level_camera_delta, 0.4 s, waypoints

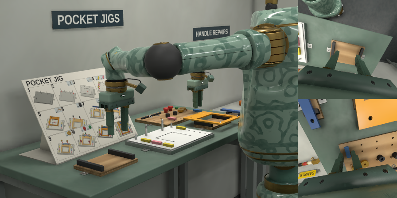R 220 429 2082, 0 100 0, -64 0 -77, 25. L -102 352 1357, 0 100 0, -63 0 -78, 50. Base. Camera 479, 0 19 98, 100 2 0

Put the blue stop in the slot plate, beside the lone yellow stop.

R500520499 L500500500 B500500500
